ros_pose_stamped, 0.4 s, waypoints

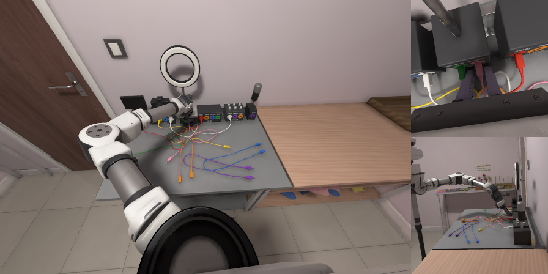R 908 35 854, 51 -1 -86, -3 -100 0, 23. Base. Camera 249 -7 1411, 67 -6 -74, -9 -100 0
pose: {position: {x: 0.9083, y: 0.0352, z: 0.8537}, orientation: {x: 0.965, y: -0.014, z: 0.262, w: 0.003}}
gripper: {position: 0.0227}
base: {forward: 0.0000, left: 0.0000, turn_left: 0.000}

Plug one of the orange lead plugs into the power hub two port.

pose: {position: {x: 0.8881, y: 0.0372, z: 0.8690}, orientation: {x: 0.964, y: -0.040, z: 0.261, w: 0.010}}
base: {forward: 0.0003, left: 0.0000, turn_left: 0.000}
